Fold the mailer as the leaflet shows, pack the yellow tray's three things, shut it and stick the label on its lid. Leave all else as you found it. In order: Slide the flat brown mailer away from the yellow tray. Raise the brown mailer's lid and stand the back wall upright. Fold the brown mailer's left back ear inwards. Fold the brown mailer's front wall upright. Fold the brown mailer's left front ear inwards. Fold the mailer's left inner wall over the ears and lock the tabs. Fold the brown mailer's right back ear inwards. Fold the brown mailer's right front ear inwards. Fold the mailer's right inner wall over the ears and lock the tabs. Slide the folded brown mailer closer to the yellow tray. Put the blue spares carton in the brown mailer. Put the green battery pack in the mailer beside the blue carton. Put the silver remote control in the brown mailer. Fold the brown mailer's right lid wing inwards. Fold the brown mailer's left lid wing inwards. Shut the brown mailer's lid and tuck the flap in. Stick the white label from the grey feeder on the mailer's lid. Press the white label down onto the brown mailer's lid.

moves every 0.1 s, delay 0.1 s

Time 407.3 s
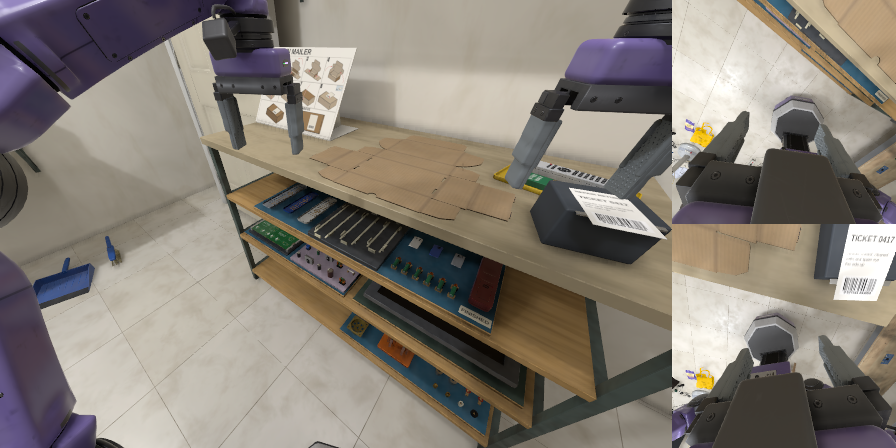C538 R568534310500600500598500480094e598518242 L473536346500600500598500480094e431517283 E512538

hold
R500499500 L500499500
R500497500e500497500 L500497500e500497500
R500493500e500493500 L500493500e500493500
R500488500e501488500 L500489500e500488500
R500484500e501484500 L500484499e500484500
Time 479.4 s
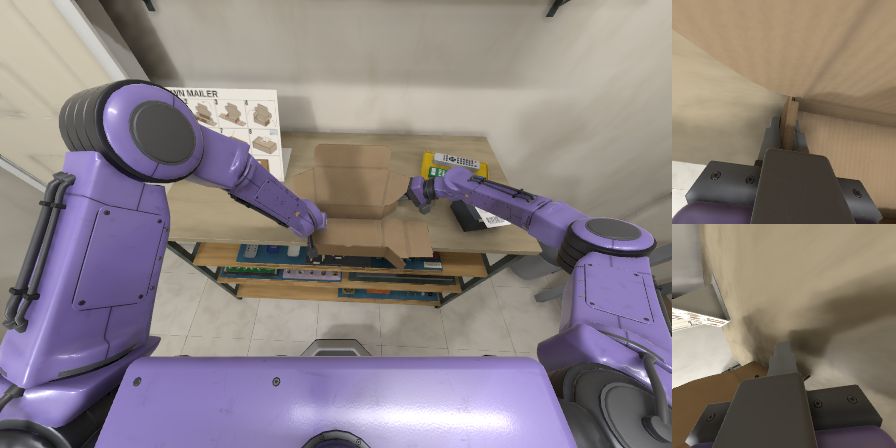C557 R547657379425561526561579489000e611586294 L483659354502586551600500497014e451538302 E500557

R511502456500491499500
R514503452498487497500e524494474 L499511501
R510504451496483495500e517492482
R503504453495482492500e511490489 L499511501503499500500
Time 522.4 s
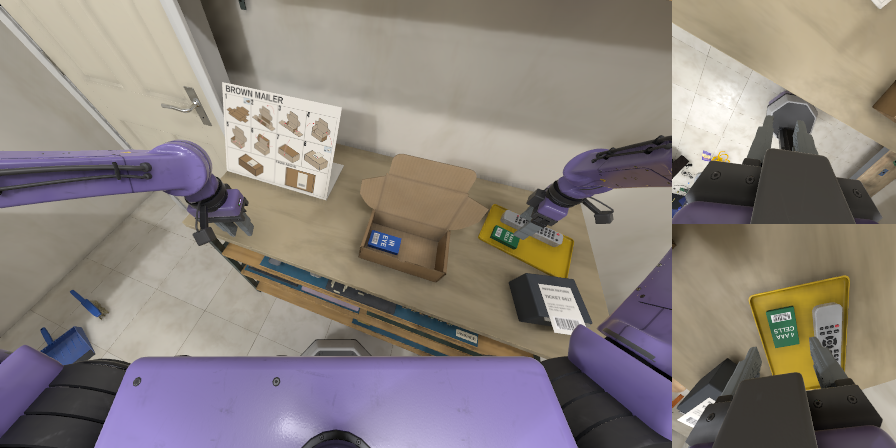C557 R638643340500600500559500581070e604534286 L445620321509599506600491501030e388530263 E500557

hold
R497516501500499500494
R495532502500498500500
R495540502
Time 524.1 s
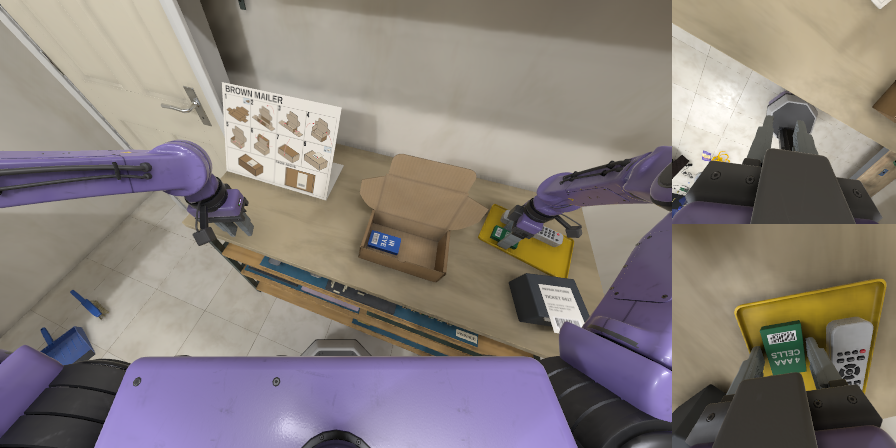C557 R637660341500600500557500582061e606545291 L445620321509599506600491501030e388530263 E500557

R500500500500500500497
hold
R500500500500500500497
hold
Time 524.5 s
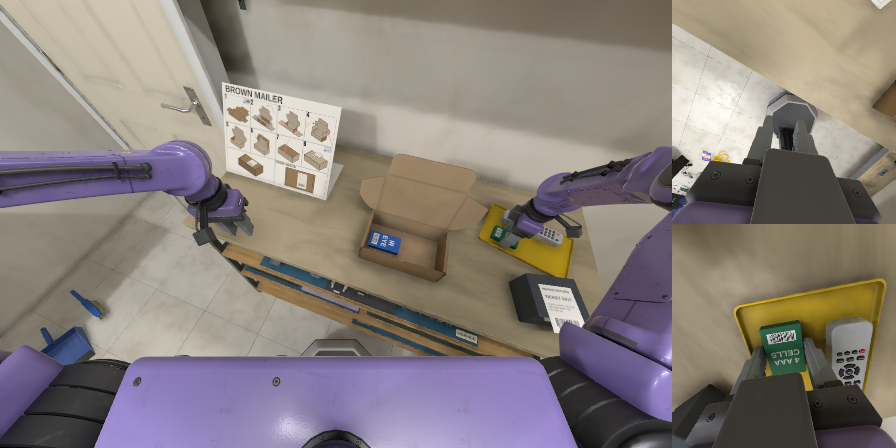C557 R637660341500600500557500582055e606545291 L445620321509599506600491501030e388530263 E500557

R500500500500500500497
hold
R500500500500500500497
hold
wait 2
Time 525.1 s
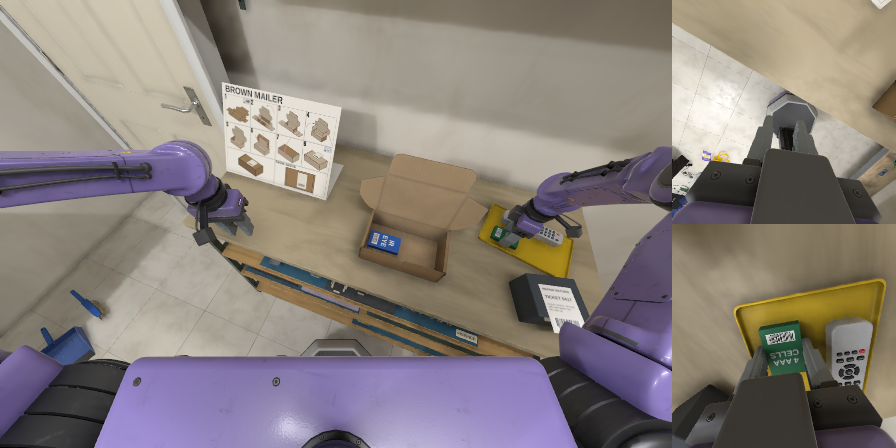C557 R637660341500600500557500582050e606545291 L445620321509599506600491501030e388530263 E500557

R500488500
R499476500
R498459500
R495447497e487464485
R486441493500499500500
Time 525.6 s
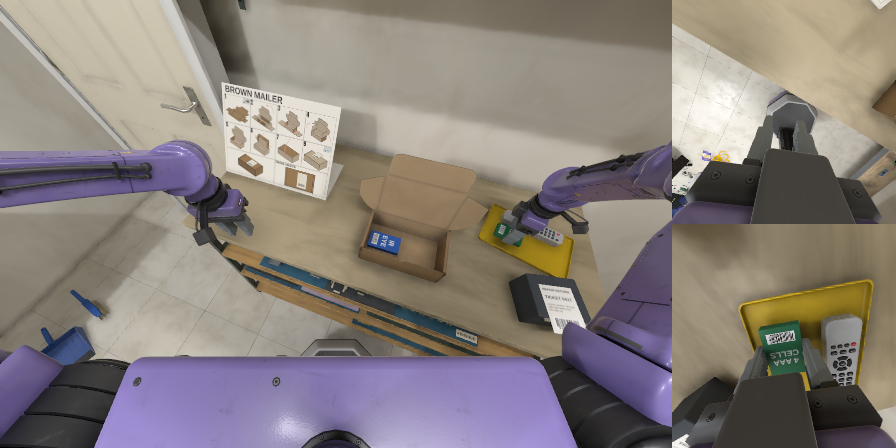C557 R636656341500600500557500582050e605540289 L445620321509599506600491501030e388530262 E500557

R475442485500498500500
R460459471500495500500
R448477457500493500500
R440492448499491500500
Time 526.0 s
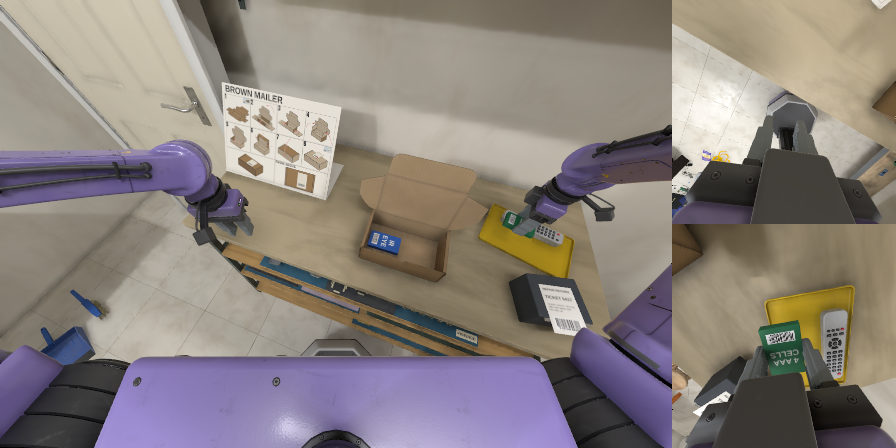C557 R630636337500600501556500583050e599525282 L445620321509599505600491501030e388530263 E500557

R435498446499490500500
R430500458499490500500
R425500472499491501500
R420500487499491501500
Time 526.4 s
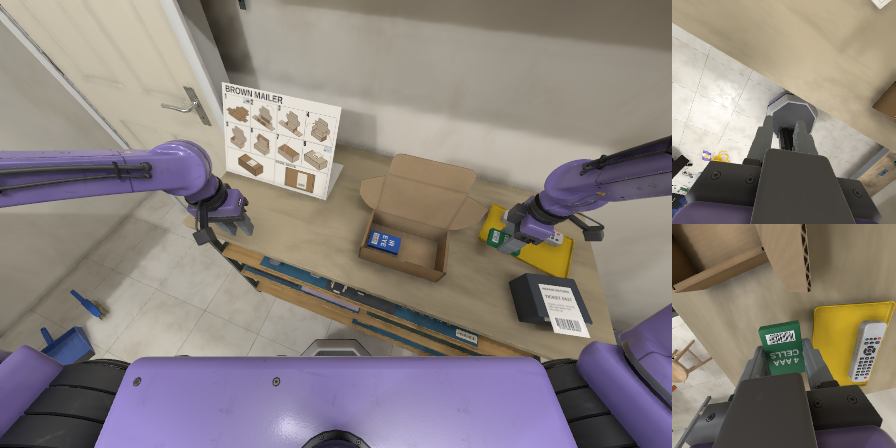C557 R610634321501600501547499588050e589513273 L445620321509599506600491501030e388530263 E500557

R417501497499491501500
R417503503499490501500
R421505508500491500500
R433513517500493501500
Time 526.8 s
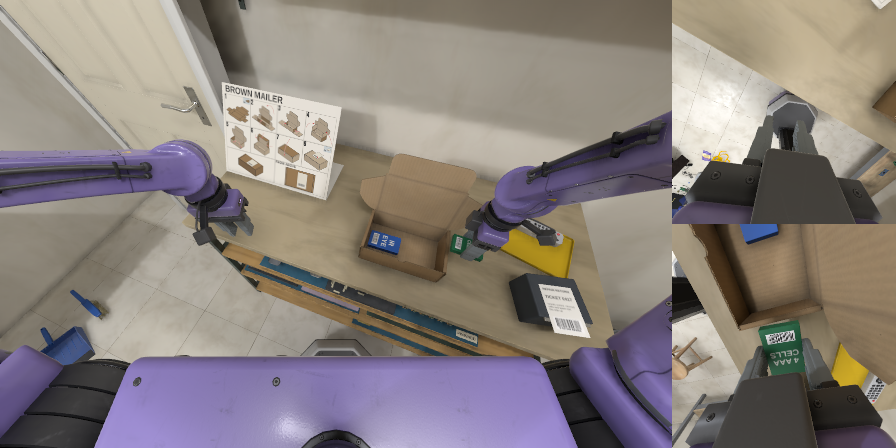C557 R584634318500600500537500593050e576509272 L445620321509599506600491501030e388530263 E500557

R448523526
R467537525
R483547518
R493550510500500501500
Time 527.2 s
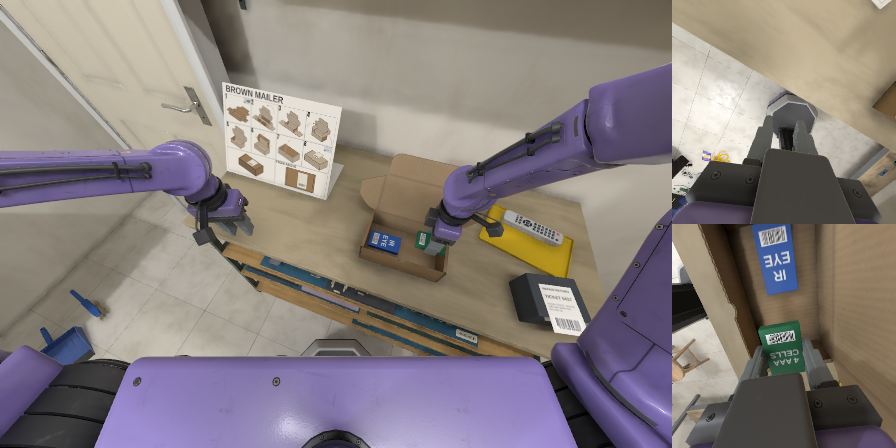C557 R565640325501600500532500595050e567513281 L446620321509599506600491501030e388530263 E500557

R497547505
R498539503
R498531501
R499519500
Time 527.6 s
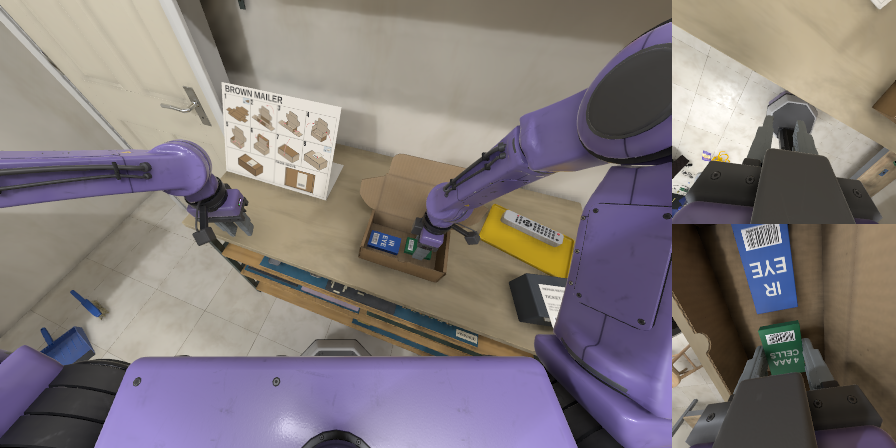C557 R563655327500600500532500595050e565524293 L445620321509599506600491501030e388530262 E500557

hold
hold
hold
hold
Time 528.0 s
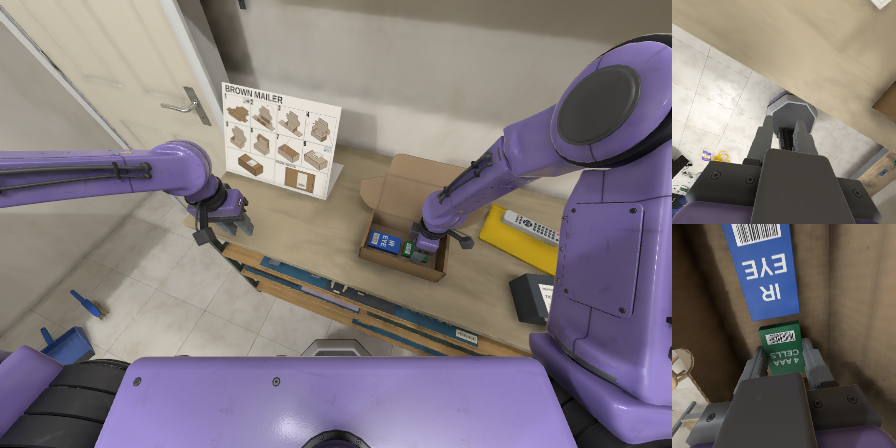C557 R563660327500600500532500595050e565527296 L445620321509599506600491501030e388530262 E500557

R500489500500500500516e495492494
R500478500e496484486
R500466499
R501458496
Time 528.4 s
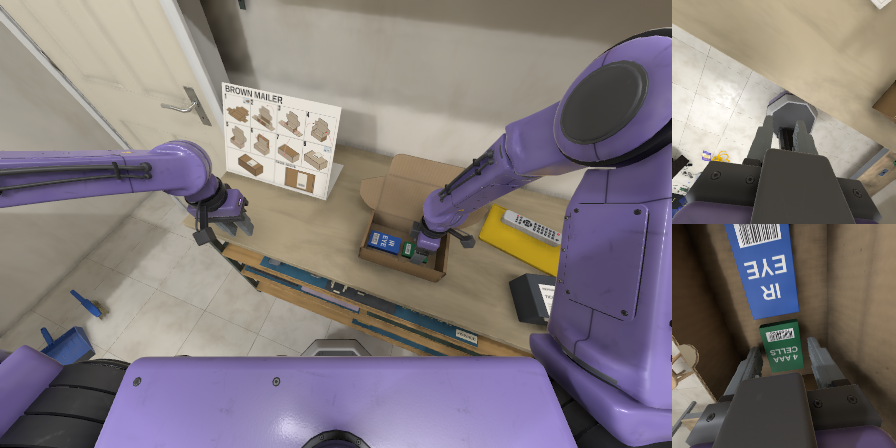C557 R563657327500600500532500595066e564525294 L445620321509599506600491501030e388530262 E500557

R507449488
R516444481
R533452475500501500500
R551466473499503500500
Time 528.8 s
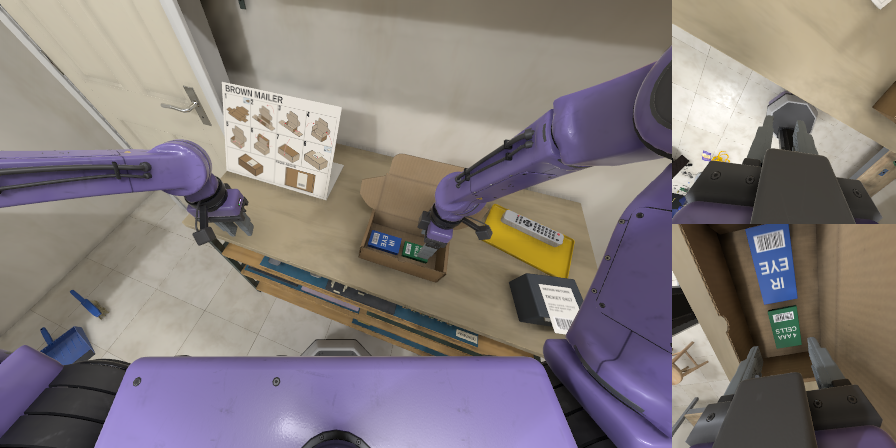C557 R565642325500600500532500595066e566514282 L445620321509599506600491501030e388530262 E500557

R567482479499504500500
R577492486499505500500
R582498493499506500500
R584500497499507499500
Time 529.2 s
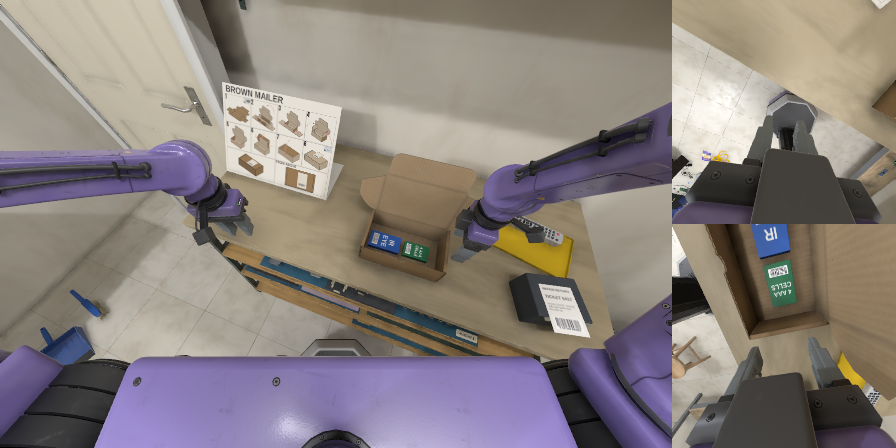C557 R584633318499600500535500594066e577509271 L445620321509599506600491501030e388530263 E500557

R583501506499507499500e538514503
R581501517500507499500e536519510
R579501527500507499500
R578501533500507499500
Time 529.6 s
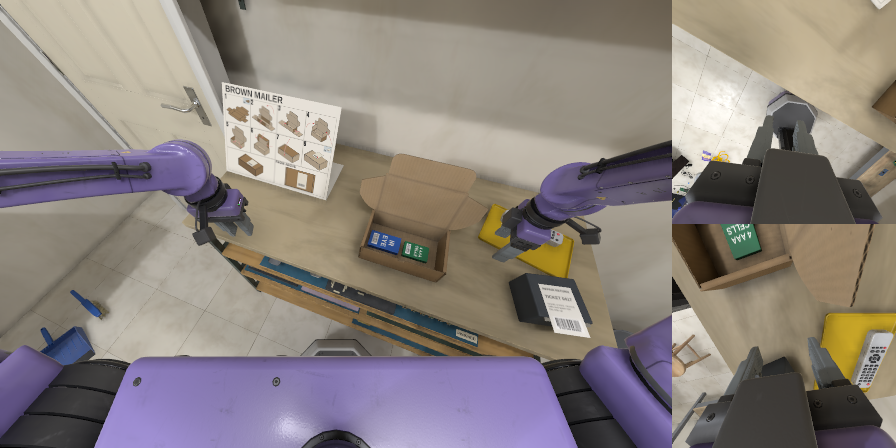C557 R610632320499600500542501591066e591513270 L445620321509599506600491501030e388530263 E500557

R578501536500507499500
R578502536500507499500
R577509535500507499500
R575517534500506498500
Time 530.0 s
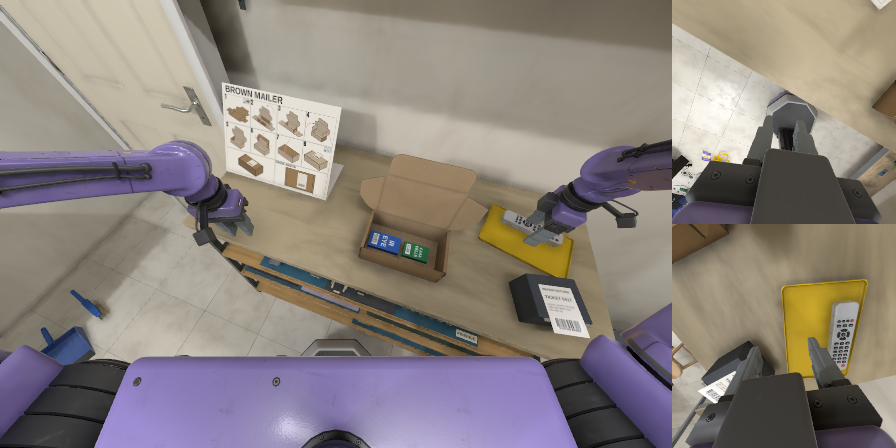C557 R635633331499600500549501587066e603523276 L445620321509599506600491501030e388530262 E500557

R572526533500506498500
R567530531501506499500
R550524521501505499500
R530514511
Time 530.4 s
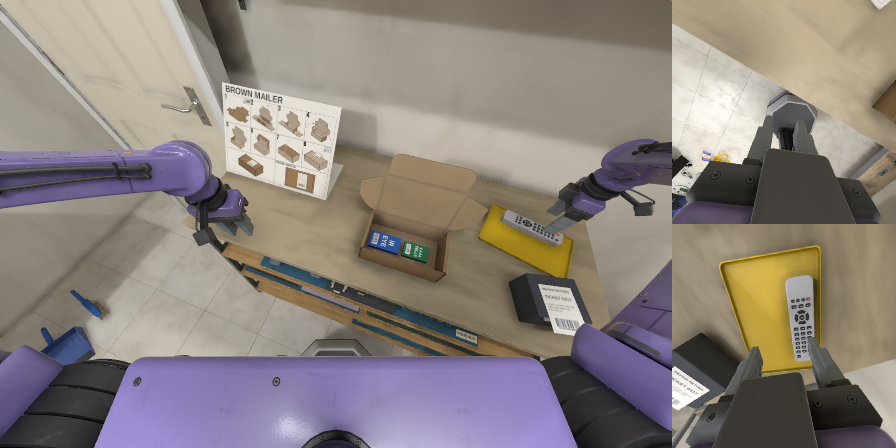C557 R658639343499600499555501584066e613544285 L445620321509599506600491501030e388530263 E500557

R512505503
hold
hold
hold
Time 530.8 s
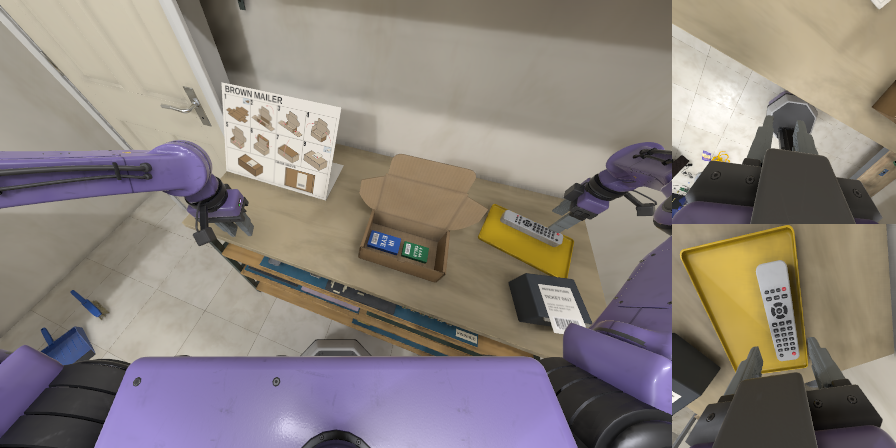C557 R665643346499600500557500582066e615554288 L445620321509599506600491501030e388530263 E500557

hold
R501501500
R501501500
hold
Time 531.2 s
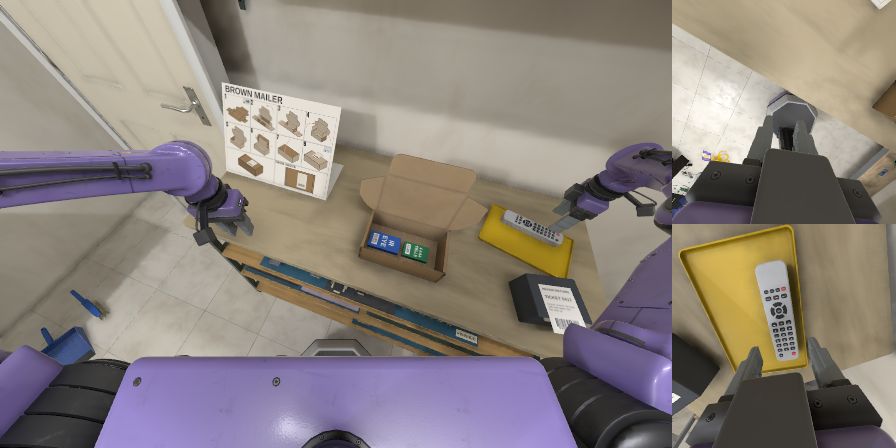C557 R665643346500600500557500582066e615554287 L445620321509599506600491501030e388530263 E500557

hold
hold
R487516506500500500491
R476530511
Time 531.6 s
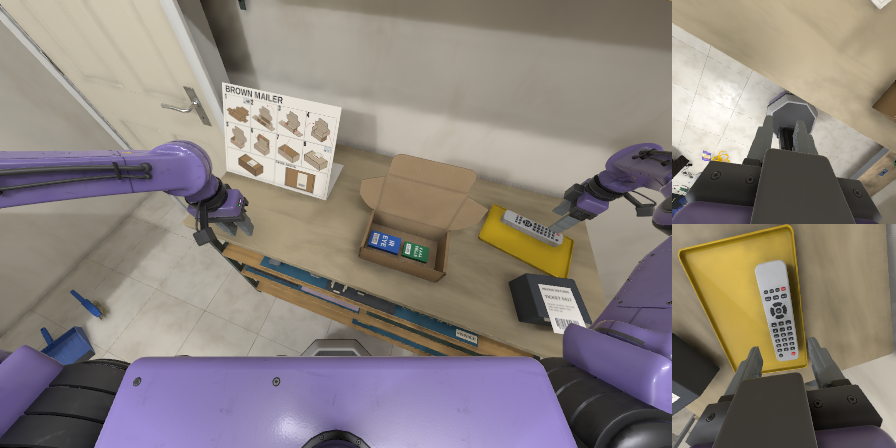C557 R665643346500600500557500582066e615554288 L445620321509599506600491501030e388530263 E500557

R476537511
R485534508
R494530503500501500500
R499527501
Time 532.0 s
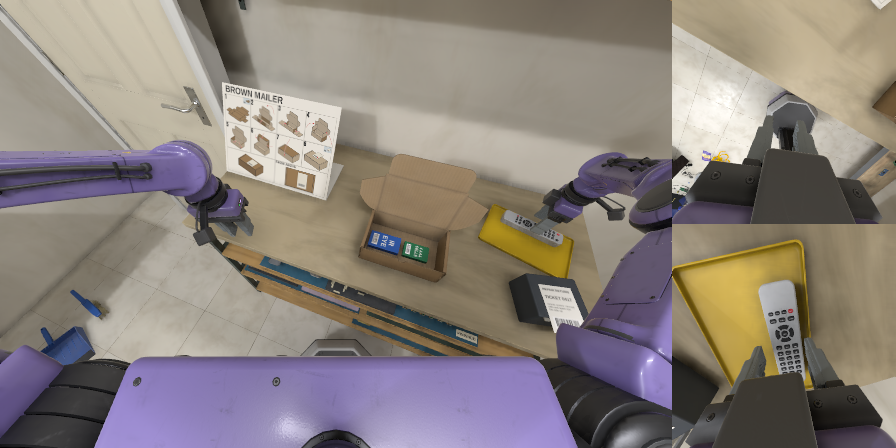C557 R659653349500600500557500582057e613558291 L445620321509599506600491501030e388530262 E500557

R500519499
hold
R500503500
hold
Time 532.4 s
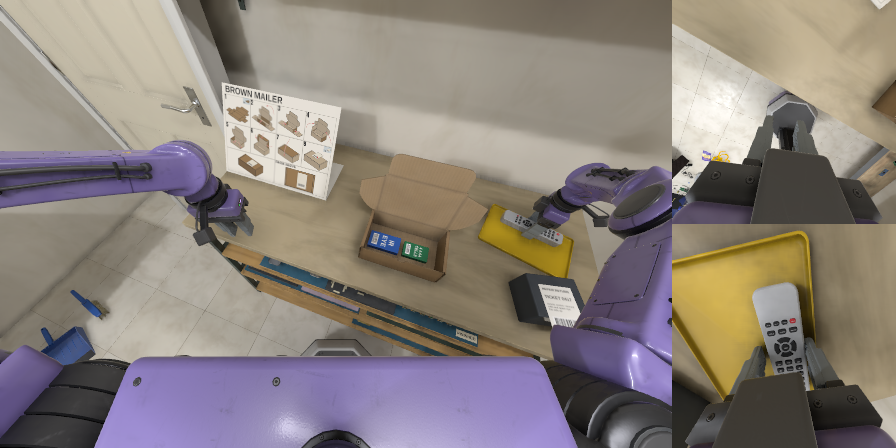C557 R658660349500600500558500582057e613563292 L445620321509599506600491501030e388530263 E500557

hold
hold
hold
hold
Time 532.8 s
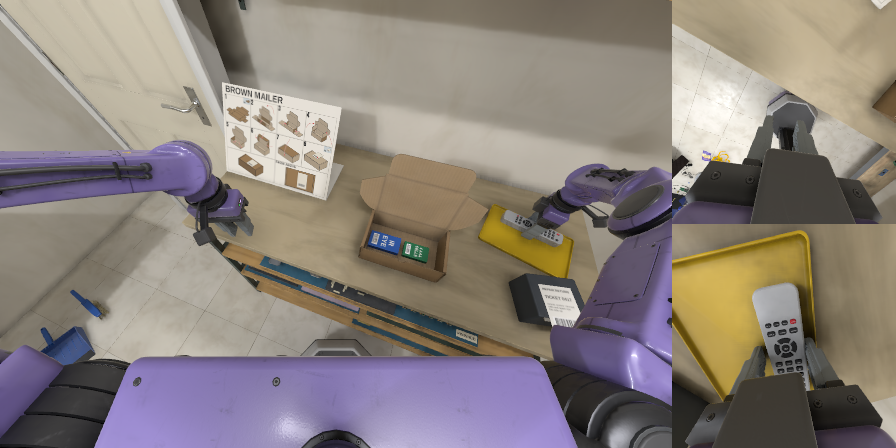C557 R658660349500600500558500582057e613563292 L445620321509599506600491501030e388530263 E500557

R499499500
hold
hold
hold
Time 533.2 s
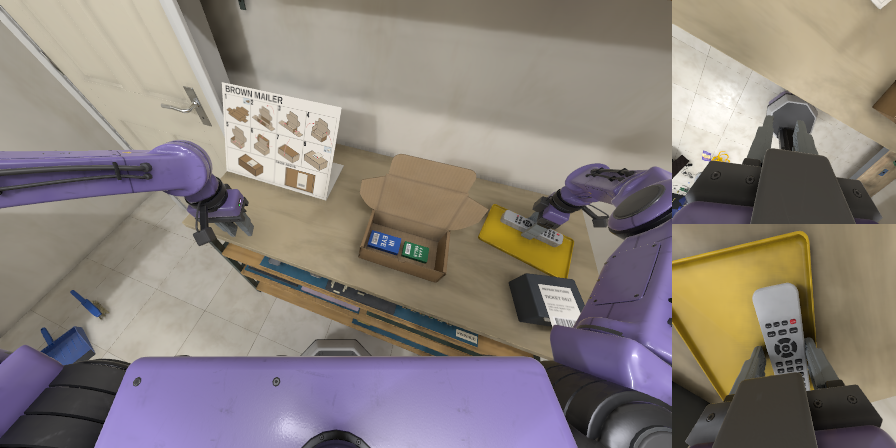C557 R658660349500600500558500582057e613563292 L445620321509599506600491501030e388530263 E500557

R500500499500500500495
hold
R500500499500500500495
hold
R500500500500500500495
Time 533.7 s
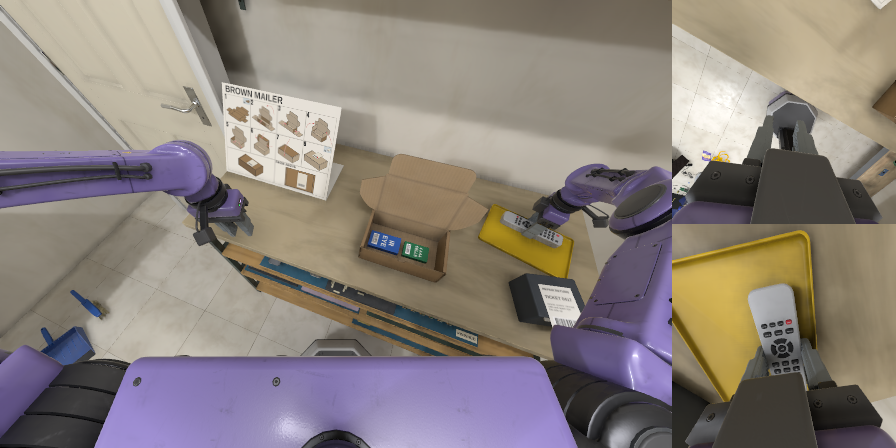C557 R658660349500600500558500582047e613563292 L445620321509599506600491501030e388530263 E500557

hold
hold
hold
R499489500
R499477501
